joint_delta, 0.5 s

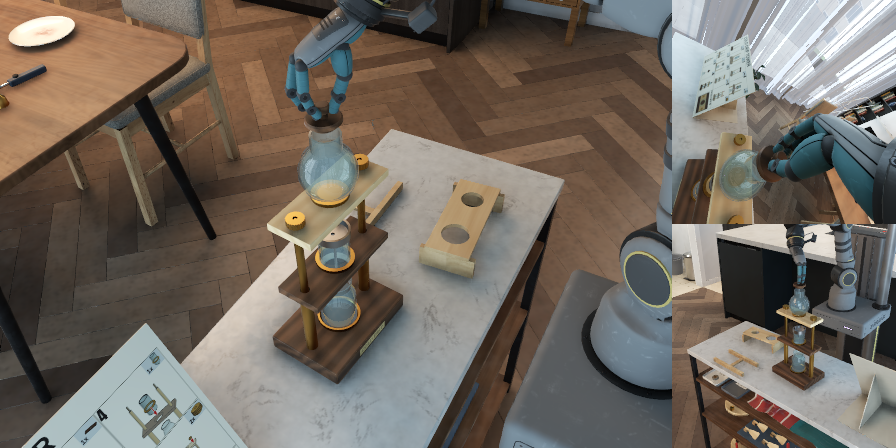R joints 33 4 31 85 27 68 -54, 482 59 428, 0 0 -100, 70 72 0, 10, tips 13 29 105, 18 50 105, 4 53 106. Torso joints 574. Base. Camera 117 589 843, 41 -60 -69, -85 -52 -5

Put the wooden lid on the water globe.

R499503500502498498496490t501513496i499491497m500493497 B500500500
